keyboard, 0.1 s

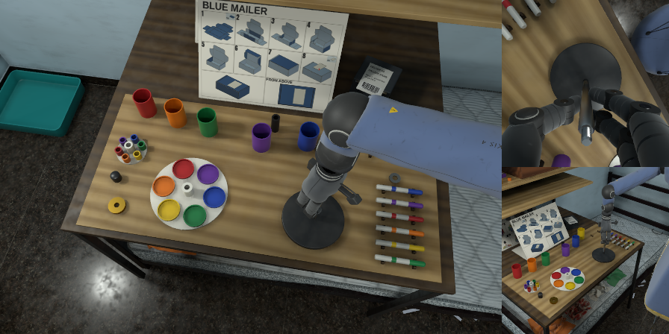R 150 882 344, -1 100 1, -74 0 -67, 0, tips 0 -14 177, 15 13 178, -15 2 175. Base. Camera 1797, -1 90 44, 100 1 0

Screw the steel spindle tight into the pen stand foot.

> d2 w1 k1 e10
